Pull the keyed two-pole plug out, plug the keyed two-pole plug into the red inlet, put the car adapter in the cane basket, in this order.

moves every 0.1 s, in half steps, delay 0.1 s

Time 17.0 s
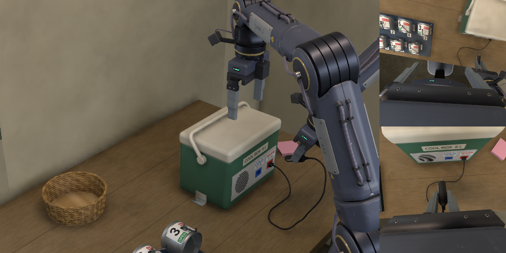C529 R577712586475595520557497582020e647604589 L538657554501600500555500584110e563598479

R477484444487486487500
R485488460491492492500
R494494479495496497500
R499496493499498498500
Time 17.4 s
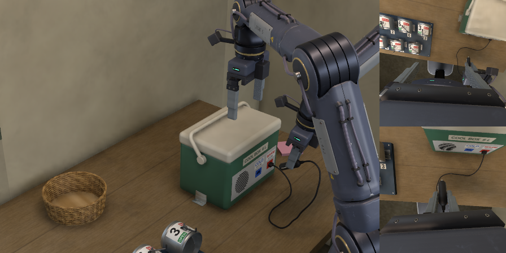C529 R573709575482598511549500587020e642605591 L538657554501600500555500584110e563598479

R502498499
hold
hold
hold
B503499506
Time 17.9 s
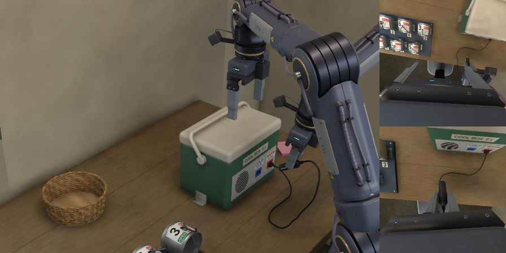C529 R573709575482598510548500587020e642605591 L538657554501600500555500584110e563598479

B509497518
B516494534
B523492548
B529490560
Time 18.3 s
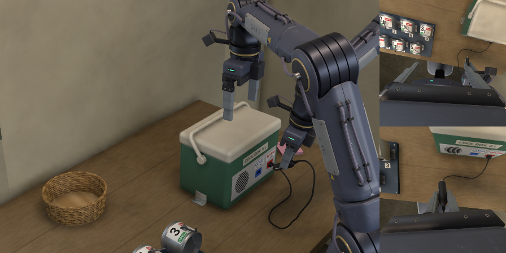C529 R565708575481598509542500591020e630605597 L532657551500600500549500587110e560598478

B532490567
B535489575
B536489576
B536488574
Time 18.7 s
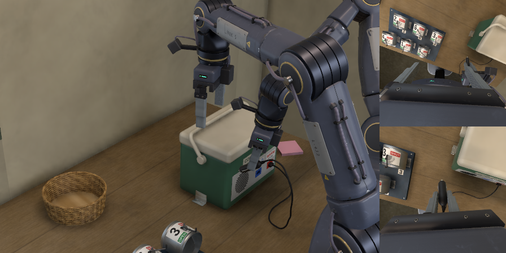C529 R540709571480598505524500597020e599605605 L512657541501600500531500595110e555598475

B533489569
B528491560
B522493546
B515495532
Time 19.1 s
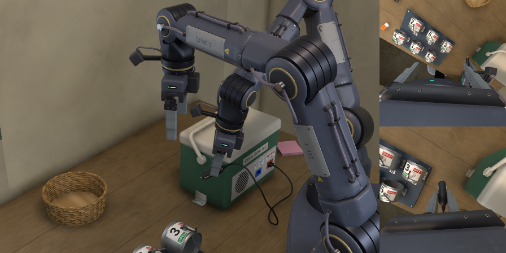C529 R518709563480598501506500600020e572605608 L496657528501600500513500599110e551597471

B508497517
hold
hold
hold
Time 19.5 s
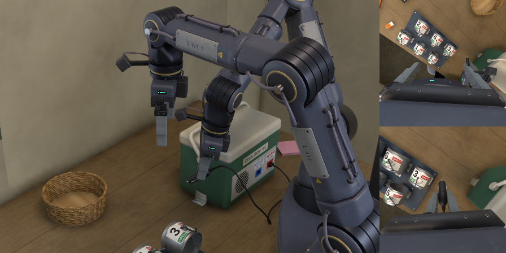C529 R514709560479598501501500600020e568605607 L494657525500600500508499600110e551597471

hold
hold
hold
hold
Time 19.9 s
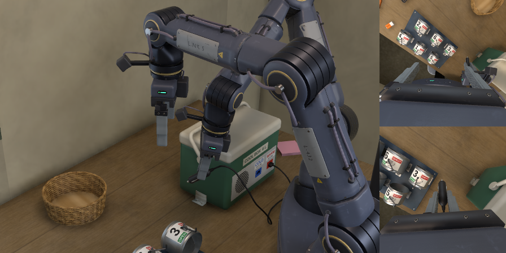C529 R514709560480598501501500600020e567605608 L493657525501600500508500600110e551598471

R484504506
R460510515
R435518525
R417522532
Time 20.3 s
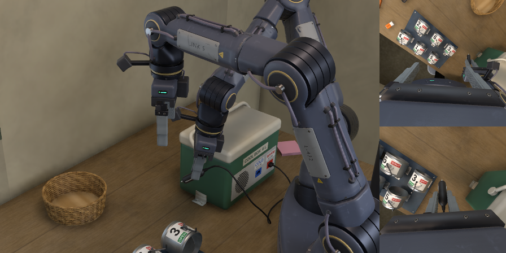C529 R506711563480598500501500600020e562609609 L493657525500600500508500600110e551598471

R407524535
R404524537e441552520
R402524539e443556518
R400526538e442560514
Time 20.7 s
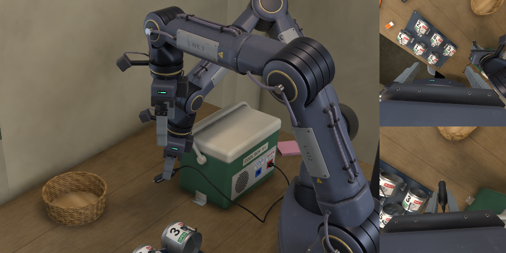C529 R486716571480598500501500600020e550619613 L493657525500600500508500600110e551598471

R398526537e442560509
R401524537
R401524537
R401524537500500503500
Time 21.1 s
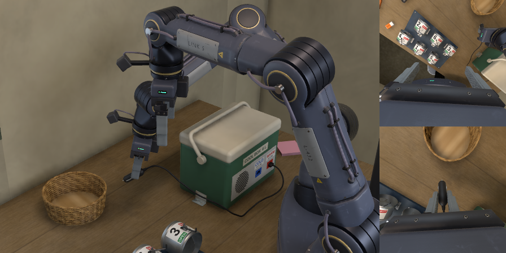C529 R465722579480598500501500600020e538632614 L493657525500600500508500600110e551598471

R401524537
R404524535
R416520530e452568480
R428516526e455564477
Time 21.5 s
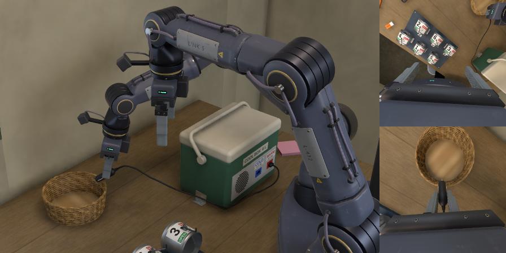C529 R445728586480598500501500600020e528645610 L493657525500600500508500600110e551598471

R447510518
R463506512
R482502507
hold
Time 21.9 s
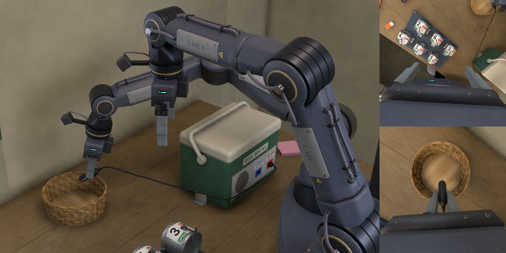C529 R437730590479598500501500600020e523652607 L493657525500600500508500600110e551597471

hold
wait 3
R500498497
hold
R502496496
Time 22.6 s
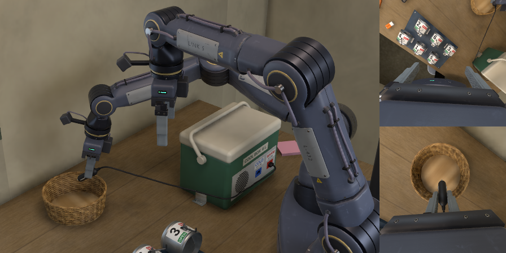C529 R437730590479598500501500600020e523652607 L493657525501600500508500600110e551598471

hold
hold
R502518496499500496500
R502538496501500492500
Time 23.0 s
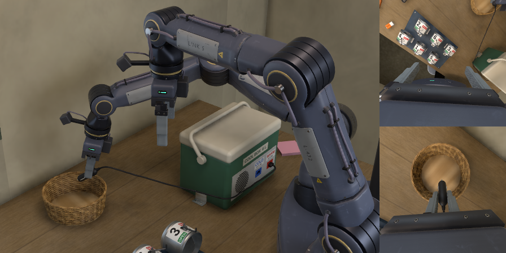C529 R437731589480598500501500600020e522653607 L494657525500600500508500600110e551597471

R502558493500500487500
R502558493501500486500
R503552495500500487500
R503538495501500492500
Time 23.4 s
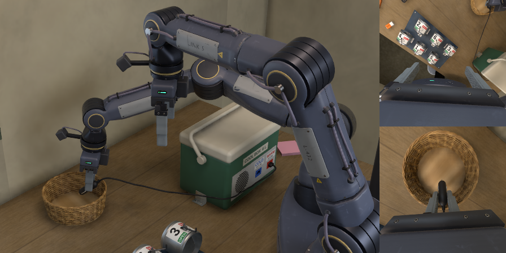C529 R437742588489599500501500600020e517662601 L493657525501600500508500600110e551598471

R504530499
R503524497
R502522499
R502520499
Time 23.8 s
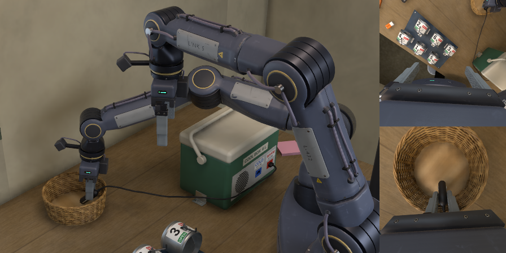C529 R437748588491600500501500600020e516666599 L494657525500600500508500600110e551597471

R503512500
hold
R502500499
hold
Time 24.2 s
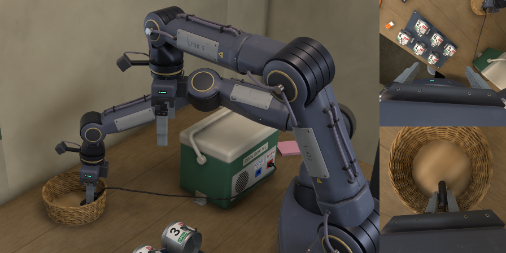C529 R437750588491600501502500600020e516667599 L494657525500600500508500600110e551597471

hold
hold
R502500499500500500518
hold
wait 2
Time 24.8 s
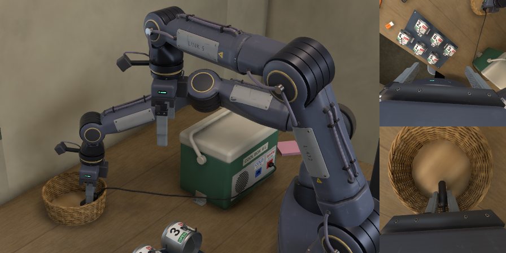C529 R437750588491600500502500600027e516668599 L493657525501600500508500600110e551598471

hold
hold
hold
hold
R502478499500500503500
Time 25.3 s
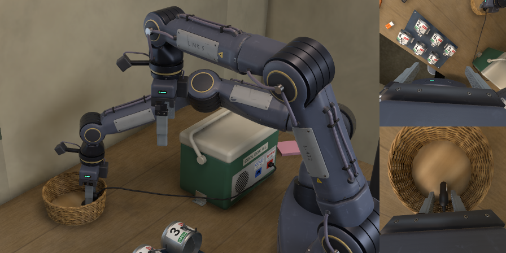C529 R437750588491600500502500600038e516668599 L493657525501600500508500600110e551597471

R502458499499500506500
R503432500501500507500e514460520
R506418498499500508500
R519408492500500513500
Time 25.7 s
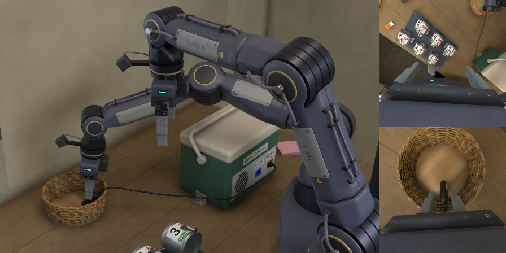C529 R437741588488599501502500600038e519659603 L493657525501600500508500600110e551598471

R537410485501500517500
R556424480500500518500
R563434476500500518500
R560446479500500516500e557432528
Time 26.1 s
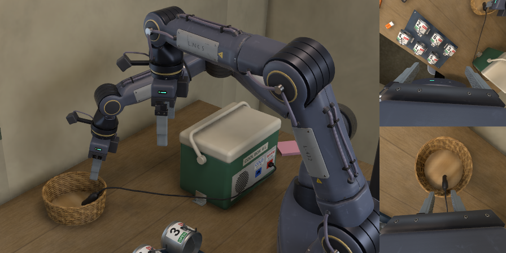C529 R445724585475597501502500600038e531640611 L494657525501600500508500600110e551598471

R550456479500500513500
R537468485500500510500
R527478488499500508500
R516488494
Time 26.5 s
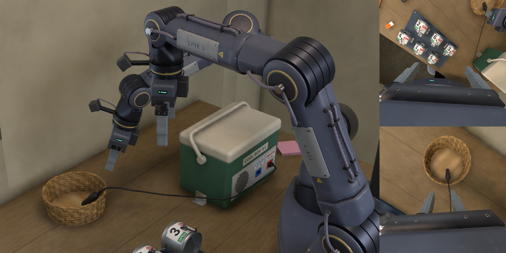C529 R454716582466594501502499600038e539630614 L494657525501600500508500600110e551597471

hold
hold
R502498499
hold
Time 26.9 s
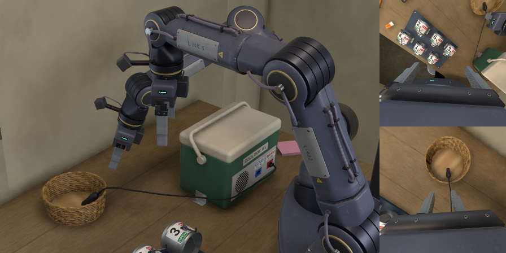C529 R455715581465594500502500600038e540630614 L493657525501600500508500600110e551597471

hold
hold
hold
hold
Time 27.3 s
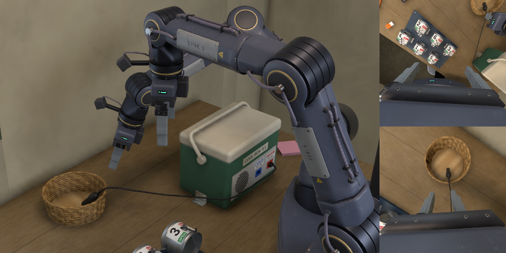C529 R455715581465594500502500600038e540630614 L493657525501600500508500600110e551597471

hold
hold
hold
hold
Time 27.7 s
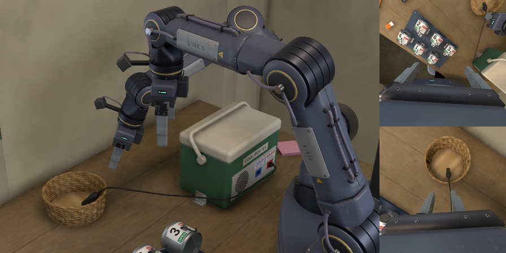C529 R455715581465594500502500600038e540630614 L493657525501600500508500600110e551597471

done
